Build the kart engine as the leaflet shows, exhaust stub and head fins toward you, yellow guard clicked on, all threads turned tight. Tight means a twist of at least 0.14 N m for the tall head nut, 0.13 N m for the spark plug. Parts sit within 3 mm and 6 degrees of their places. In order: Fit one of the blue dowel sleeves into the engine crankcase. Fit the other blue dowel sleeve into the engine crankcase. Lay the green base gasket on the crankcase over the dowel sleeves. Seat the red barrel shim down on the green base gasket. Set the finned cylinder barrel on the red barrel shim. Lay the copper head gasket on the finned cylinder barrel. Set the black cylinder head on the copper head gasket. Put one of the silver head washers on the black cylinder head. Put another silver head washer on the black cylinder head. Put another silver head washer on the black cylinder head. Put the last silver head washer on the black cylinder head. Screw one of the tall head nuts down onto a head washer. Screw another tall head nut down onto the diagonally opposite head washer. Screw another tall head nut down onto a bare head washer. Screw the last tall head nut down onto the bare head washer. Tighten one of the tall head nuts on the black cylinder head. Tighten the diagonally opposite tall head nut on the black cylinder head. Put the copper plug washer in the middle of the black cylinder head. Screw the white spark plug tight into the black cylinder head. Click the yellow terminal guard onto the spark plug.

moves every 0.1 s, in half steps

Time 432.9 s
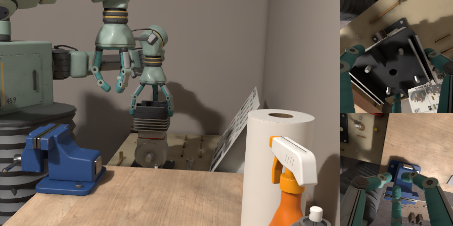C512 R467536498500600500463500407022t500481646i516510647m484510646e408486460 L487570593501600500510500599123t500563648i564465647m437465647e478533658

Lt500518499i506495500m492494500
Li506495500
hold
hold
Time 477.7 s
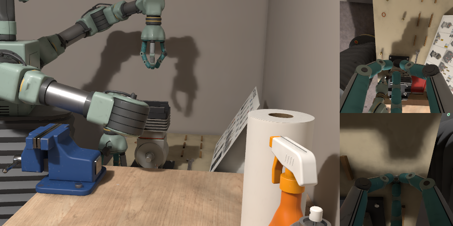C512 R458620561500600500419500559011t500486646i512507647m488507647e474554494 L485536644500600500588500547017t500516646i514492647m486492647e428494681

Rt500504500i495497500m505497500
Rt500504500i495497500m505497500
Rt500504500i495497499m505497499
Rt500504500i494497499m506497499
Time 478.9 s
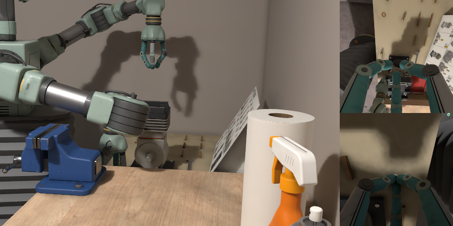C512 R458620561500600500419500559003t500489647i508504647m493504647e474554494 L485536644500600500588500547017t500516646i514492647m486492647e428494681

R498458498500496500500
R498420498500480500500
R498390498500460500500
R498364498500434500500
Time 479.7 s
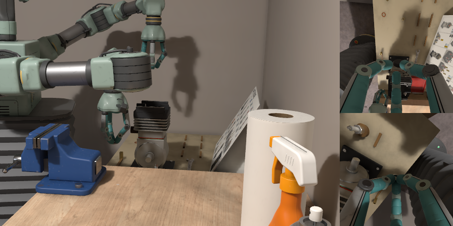C512 R458584561501600500400501498003t500489647i508504647m492504647e476526494 L485536644500600500588500547017t500516646i514492647m486492647e428494681

R503342503500386500500
R514358515500384500500
R527378531498380500500
R547410555498378500500
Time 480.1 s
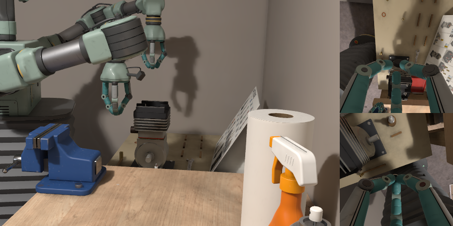C512 R460563564500600500420500440003t500489647i508504647m492504647e472507494 L485536644500600500588500547017t500516646i514492647m486492647e428494681

R565440574500380500500
R579472587500386500500
R583494590500398500500
R574504578500416498500
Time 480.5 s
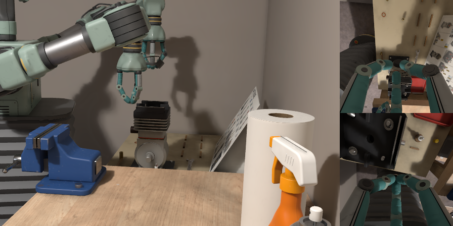C512 R472558577499600500467499405003t500489647i508504647m492504647e471499505 L485536644500600500588500547017t500516646i514492647m486492647e428494681

R556506559502438498500
R534504535502462498500
R516502515502480498500
hold
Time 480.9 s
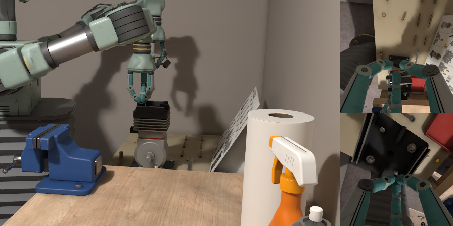C512 R478559584500600500489500401003t500489647i508504647m492504647e472499513 L485536644500600500588500547017t500516646i514492647m486492647e428494681

hold
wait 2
R499508496
R499518494
R498524492
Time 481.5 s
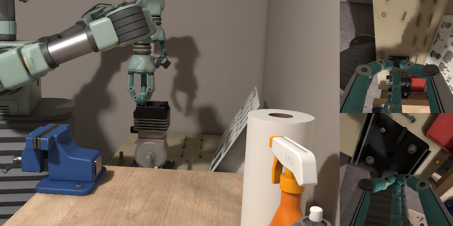C512 R478560584500600500489500401003t500489647i508504647m492504647e472500513 L485536644500600500588500547017t500516646i514492647m486492647e428494681

R499524494
R497516497
hold
hold
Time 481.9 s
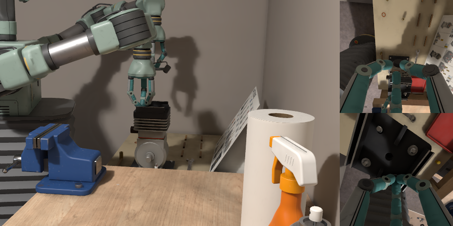C512 R479563583500600500489500401003t500489647i508504647m492504647e473502513 L485536644500600500588500547017t500516646i514492647m486492647e428494681

R497500497
hold
hold
R497498497500500502500t500508496i490495494m511494494
Rt500503498i496498497m504498497
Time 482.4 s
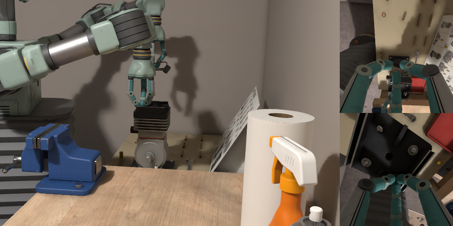C512 R478563583500600500489500401003t500489647i508504647m493504647e473502513 L485536644500600500588500547017t500516646i514492647m486492647e428494681

Rt500497499i503503499m496503499
Rt500495500i506504500m494504500
Ri507505501m493505501
Ri507505502m493505502
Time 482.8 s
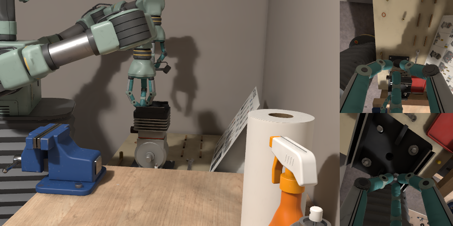C512 R478563583500600500489500401011t500484646i511505646m488505646e473502513 L485536644500600500588500547017t500516646i514492647m486492647e428494681

Ri506505501m494505501
Ri505505501m495505501
Ri505506502m497504501
hold
Rm500503501
Ri504506503m501502501
Ri504507503
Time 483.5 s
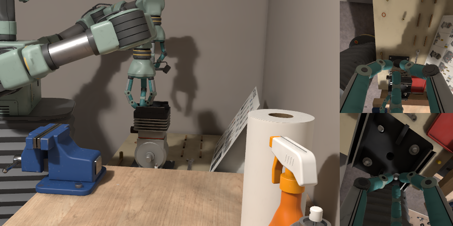C512 R478563583500600500490500401018t500484647i514506646m483509647e473502513 L485536644500600500588500547017t500516646i514492647m486492647e428494681

R499494494m502501500 L498502500500496500500
R501478494m502501500 L494514511500486500500
R499454488i503508503m503501500 L490532529500472500500
R497428470 L485556552500454500500
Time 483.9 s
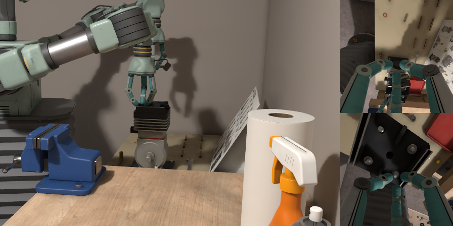C512 R478560583499600500489500401020t500484647i516511648m485509647e472500513 L485539646500600500584500554017t500516646i514492647m486492647e427495683

R496412444m502500500 L479576572500440500500
R493408411i498498499m501499499 L475594590500426500500
R491416383i497495498m500498499 L472604598500418500500
R491424365i497495498 L472610605500414498500
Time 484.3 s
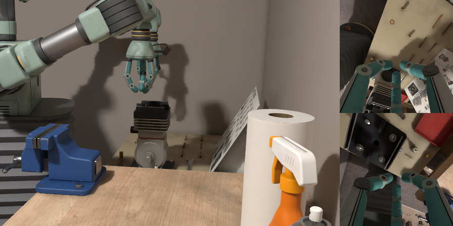C512 R478547570500600500489500401018t500484647i515510647m487508646e468492502 L481554660500600500558500582017t500516646i514492647m486492647e422505692

R489430355 L472610605500412500500
R490438351 L472610605500412500500
R488448351 L472610606502412500500
R489464357 L472612606502412500500
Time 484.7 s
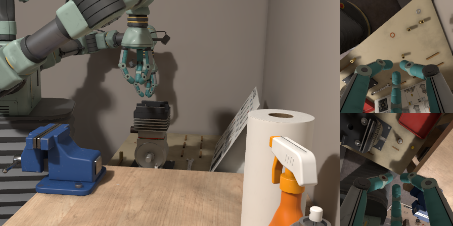C512 R477537547500600501489501401016t500484647i514509647m486508646e459488482 L477571677500600500514500599017t500516646i514492647m486492647e413518702

R490480369 L472612606502412500500
R493492393 L472612606500412500500
R493500422 L472610606500412498500
R496500454 L472612606500412498500
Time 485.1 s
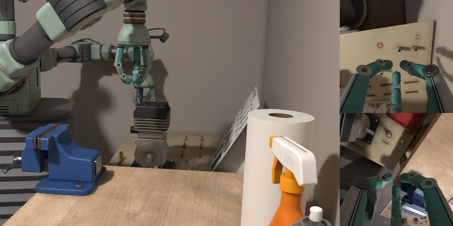C512 R476536531500600501489501401016t500484647i514509647m486508646e451489467 L473589694500600500467500594017t500516646i514492647m486492647e405529707

R497500478 L474610604502412498500
L476608595502416500500
L479598580502424500500
L484584557500438500500
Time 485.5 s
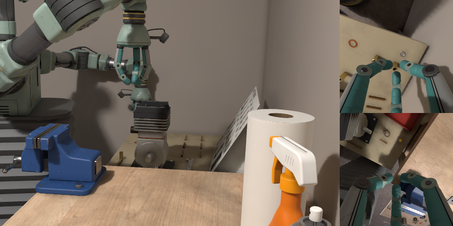C512 R476536529500600500489500401016t500484647i514509647m486508646e450490465 L470606709500600500430500571017t500516646i514492647m486492647e400537709

L489564533500454500500
L493538516500472500500
hold
hold
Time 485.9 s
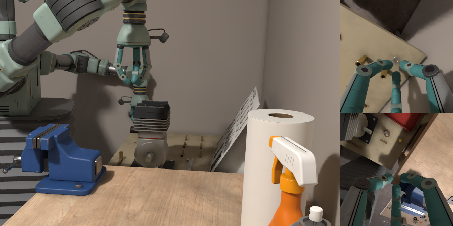C512 R476536529500600500489500401016t500484647i514509647m486508646e450490465 L469613712500600500419500559017t500516646i514492647m486492647e399541709

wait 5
R497500497
hold
hold
R499498496
hold
hold
L499508496t500504500i503498500m497498500
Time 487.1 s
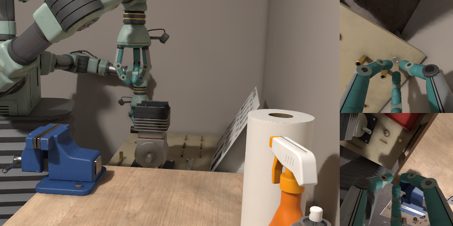C512 R476536529500600500489500401016t500484647i514509647m486508646e450490465 L469613712500600500419500559017t500516646i514492647m486492647e399541708

L497520497502500498500
L497530497i503499500
L498530498
L498526498
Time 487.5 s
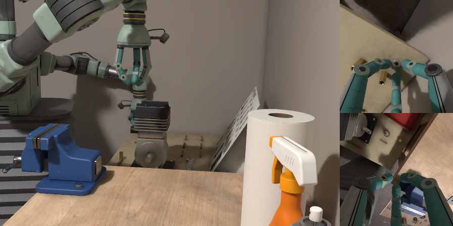C512 R476536529500600500489500401016t500484647i514509647m486508646e450490465 L469618712500600500419500559024t500520646i517490647m483490647e399543708

L500520498
hold
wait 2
L498498498
hold
